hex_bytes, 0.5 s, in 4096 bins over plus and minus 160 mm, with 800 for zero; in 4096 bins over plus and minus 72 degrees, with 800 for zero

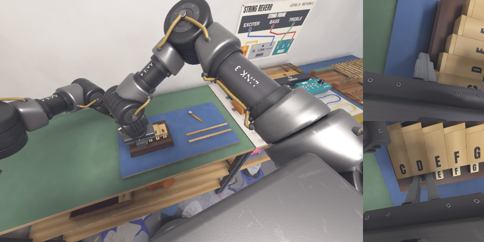R -166 532 339, -8 96 25, 95 0 32, 14. L -207 556 451, 45 88 16, 32 1 -95, 0. Base. Camera 603, 0 76 65, 100 0 0

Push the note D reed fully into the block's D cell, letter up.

79D8007E27FA7E07FEBCB7EC7CF7F48057F97FEFF9800800800
